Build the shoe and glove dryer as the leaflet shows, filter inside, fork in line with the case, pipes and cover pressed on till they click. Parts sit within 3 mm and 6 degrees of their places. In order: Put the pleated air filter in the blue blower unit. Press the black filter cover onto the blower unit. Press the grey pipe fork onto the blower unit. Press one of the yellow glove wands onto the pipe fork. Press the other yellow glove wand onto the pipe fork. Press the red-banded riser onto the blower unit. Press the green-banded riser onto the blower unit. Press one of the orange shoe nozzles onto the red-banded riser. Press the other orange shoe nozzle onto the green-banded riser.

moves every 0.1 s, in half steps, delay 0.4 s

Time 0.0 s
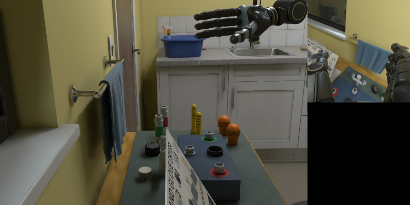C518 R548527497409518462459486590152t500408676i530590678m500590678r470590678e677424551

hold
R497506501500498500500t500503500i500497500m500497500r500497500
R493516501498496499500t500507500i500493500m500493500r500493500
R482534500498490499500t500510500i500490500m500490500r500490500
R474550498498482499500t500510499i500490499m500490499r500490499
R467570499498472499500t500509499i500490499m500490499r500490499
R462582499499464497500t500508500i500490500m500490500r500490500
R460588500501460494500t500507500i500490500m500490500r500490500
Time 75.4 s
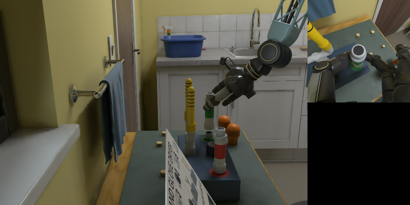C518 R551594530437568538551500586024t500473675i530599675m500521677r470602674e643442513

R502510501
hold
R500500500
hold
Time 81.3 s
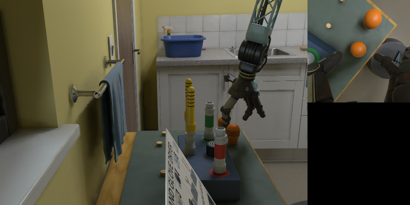C518 R580617554488597521586499551081t500447676i530619662m500551678r470617664e629442543

R495536506t500505500m500495500
R496526503t500505500m500495500
R498516504t500505500m500495500
R500508504t500505500m500495500
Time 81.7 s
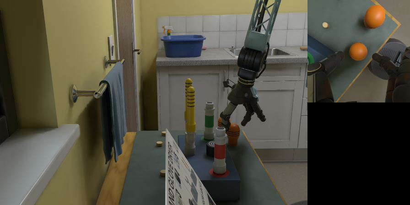C518 R580623554489597521586499551072t500451676i530619662m500546678r470622659e622447538

Rt500505500m500495500
R500502500t500505500m500495500
Rt500505500m500495500
Rt500505500m500495500
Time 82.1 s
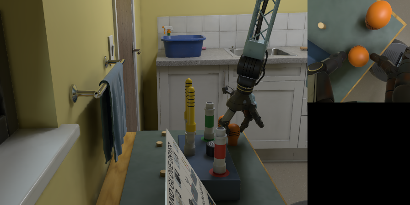C518 R579630556488597521586500551060t500457676i530619662m500540678r470622659e618452530

Rt500502500
Rt500513497i500503497m500479494r500500499
R500498500t500524492i500499500m500463485r500496503
R500490500t500531489i500496503m500455479r500493506
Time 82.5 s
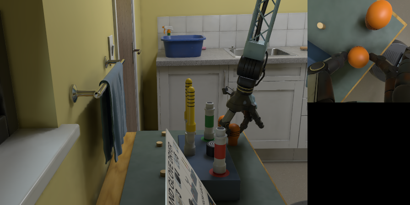C518 R579631556488597521586500551050t500462676i530619662m500534678r470622659e617453529

R500478500i500495504m500457480r500494505
R498462495500496500500t500531489i500497502m500455479r500495503
R495450479498490499500i500498501m500455480r500496503
R489446454498480499500i500498501r500496503e544460551
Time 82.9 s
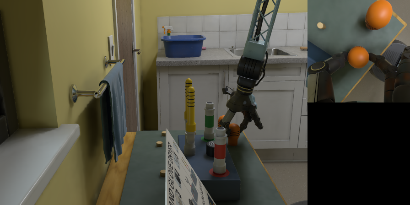C518 R579631556488597521586500551045t500464675i530615665m500532678r470616664e617453529

R483446431497472496500i500495503r500494504e543466539
R478444411499468497500i500494504r500498501e538472531
R472442405498468499500e534476526
R467440405500470500500i500496502r500499500
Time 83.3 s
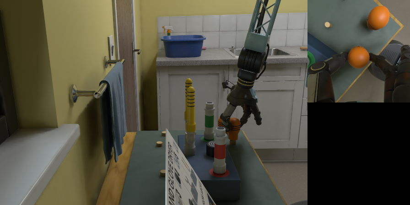C518 R578623553487597520583500555045t500464675i530609669m500532678r470611668e623447536

R467442405500474500500i500499500r500496502
R464440408501478503500i500499500r500495503
R462438411500484504500i500497501r500494503
R460436410502490505500
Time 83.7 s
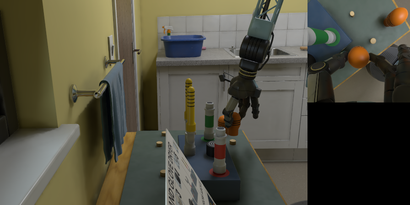C518 R573611536484597517569500572045t500464675i530604673m500532678r470607670e631440543

R457436411504496506500i500495502
R457436411504500504500i500495502r500497501
R457438411503504504500r500496501
R458440410503508504500
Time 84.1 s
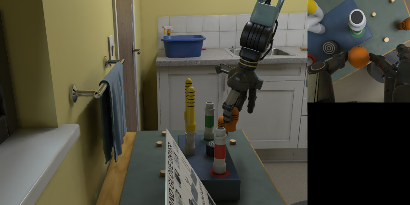C518 R566599517480597515559500581045t500464675i530601674m500532678r470601674e636438543

R459442408501510503500
R463448405499510502500e485516463
R467456410498508499500e480518463
R474466413496506498500e478520469
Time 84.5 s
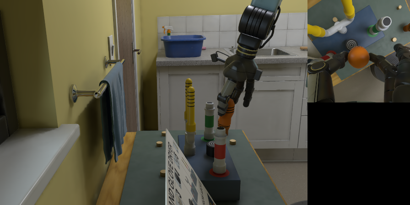C518 R557586499477596518559499580045t500464675i530596676m500532678r470596675e637438539

R480476425496502496500e476520477
R485484441494500495500
R490492453496498496500
R494498468496498498500
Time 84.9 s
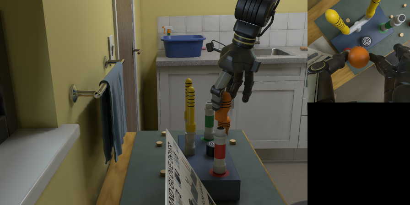C518 R550576480478596520565499576045t500464675i530595676m500532678r470595676e634441532

R496504480
hold
hold
hold
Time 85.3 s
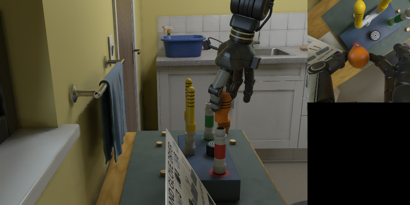C518 R548573469482597517565499576045t500464675i530595676m500532678r470595676e629445528

R499506502
R496514503
R496520503
R499520502
R500518500
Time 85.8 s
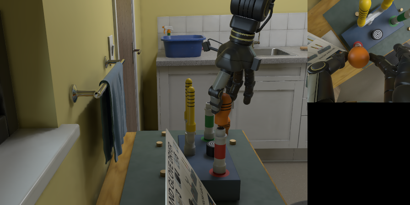C518 R547574467481597516564500577045t500464675i530595676m500532678r470595676e628445527

R500516500
R500510500
hold
hold
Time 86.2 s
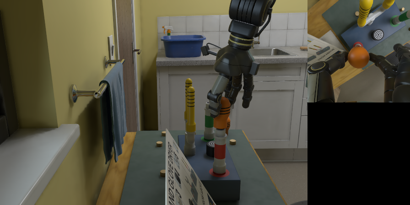C518 R547577467481597516564500576045t500464675i530595676m500532678r470595676e627447526

hold
R500508500
R500518500
R500526500
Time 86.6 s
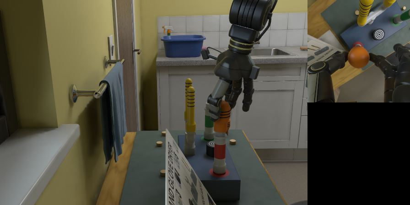C518 R547579467481597516564500577045t500464675i530595676m500532678r470595676e626447526

R499528502
R499526502
R499528502
R497526501
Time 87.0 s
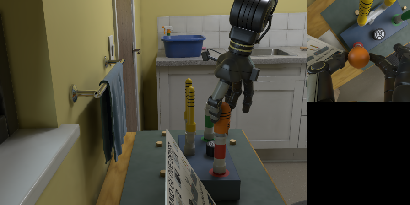C518 R547581467481597516564500577044t500464675i530595676m500532678r470595676e625448525

hold
hold
R499512502t500515496m500475493
R499504502t500499500m500499500
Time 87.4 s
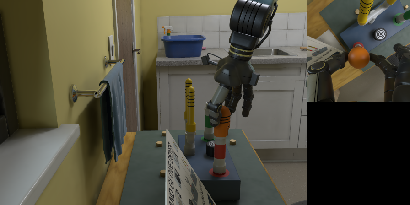C518 R547583467481597516564500577044t500465675i530595676m500533677r470595676e624449525

R499502502m500500501
R499502502498500499500
Rt500500499m500499500
Rt500499500i500502499m500500499r500502499
R500502500t500495500i500504498m500505499r500504498
